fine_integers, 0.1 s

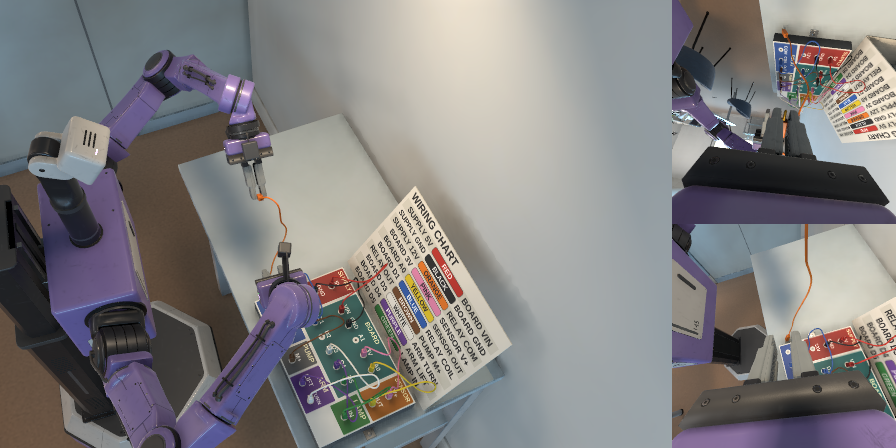R 405 -200 251, 0 71 -71, 100 0 1, 22. L 420 -24 307, 1 -71 -71, 100 1 0, 10. Base. Camera 256 -811 1454, 22 49 -84, 95 -32 6
40476,-20029,25085,-17595,-17678,-7329,2237,41954,-2373,30703,17531,17649,-7254,1036,0,0,0

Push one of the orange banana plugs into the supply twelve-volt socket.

40485,-20040,25088,-17602,-17682,-7317,2237,42614,3939,37819,17580,17650,-7258,0,-14,-6,-2
